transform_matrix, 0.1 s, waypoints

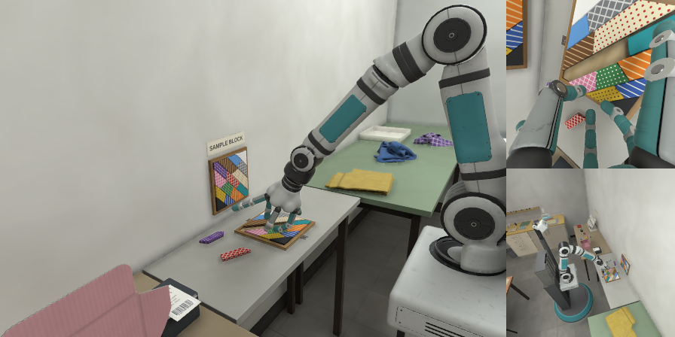R 558 22 61, 47 2 -88, -72 58 -38, 34, tips 0 -25 147, 112 -36 129, 15 20 147, -15 20 147, -110 -36 132. Base. Camera 48 778 542, 57 -76 -32, -81 -59 -4
matrix: -0.502 -0.725 0.471 0.558 -0.817 0.576 0.017 0.022 -0.284 -0.377 -0.882 0.061; gripper: 0.034; thumb: 0.000 -0.025 0.147; index: 0.112 -0.036 0.129; middle: 0.015 0.020 0.147; ring: -0.015 0.020 0.147; little: -0.110 -0.036 0.132
base: 0.000 0.000 0.000

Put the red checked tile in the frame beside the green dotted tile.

matrix: -0.522 -0.711 0.471 0.568 -0.804 0.595 0.007 0.054 -0.285 -0.375 -0.882 0.060; gripper: 0.035; index: 0.112 -0.036 0.130; middle: 0.017 0.021 0.147; ring: -0.015 0.021 0.147; little: -0.114 -0.037 0.128
